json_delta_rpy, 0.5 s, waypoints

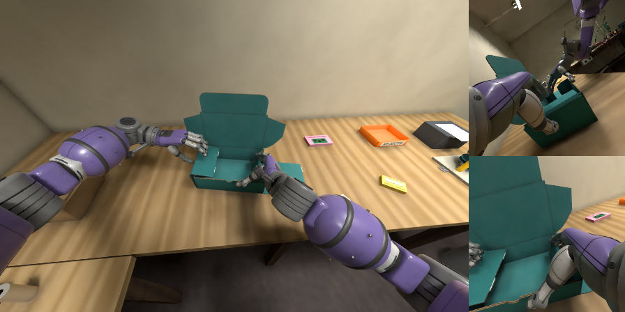R 493 -50 65, 40 60 -70, 85 -52 4, 96, tips 18 -22 118, 21 114 119, 4 116 120, -12 116 116. L 536 129 84, -4 -61 -79, 5 79 -61, 58, tips 15 -10 125, 21 -84 126, 4 -81 125, -13 -82 122. Base. Head 0 46. Camera 163 0 475, 69 0 -72, 0 -100 0

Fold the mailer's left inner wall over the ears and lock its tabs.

{"right": {"position": {"x": -0.4, "y": 0.8, "z": -2.0}, "rotation": {"roll": 0.2, "pitch": 0.6, "yaw": 0.1}, "thumb": {"thumb_x": 0.1, "thumb_y": 1.2, "thumb_z": 0.0}, "index": {"index_x": -3.8, "index_y": -3.9, "index_z": 1.2}, "middle": {"middle_x": 2.0, "middle_y": 0.0, "middle_z": 1.0}, "ring": {"ring_x": 0.1, "ring_y": -0.3, "ring_z": -0.1}}, "left": {"position": {"x": 1.9, "y": 3.4, "z": -6.9}, "rotation": {"roll": 2.0, "pitch": 0.0, "yaw": 0.0}, "grip": 0.46, "thumb": {"thumb_x": 0.0, "thumb_y": -7.4, "thumb_z": 0.0}, "index": {"index_x": -0.2, "index_y": 8.3, "index_z": 0.0}, "middle": {"middle_x": 0.0, "middle_y": 6.2, "middle_z": 0.0}, "ring": {"ring_x": 0.0, "ring_y": 6.3, "ring_z": 0.0}}, "base": {"forward": 0.2, "left": 0.2, "turn_left": 0.0}, "head": {"pan": 0.1, "tilt": 0.0}}
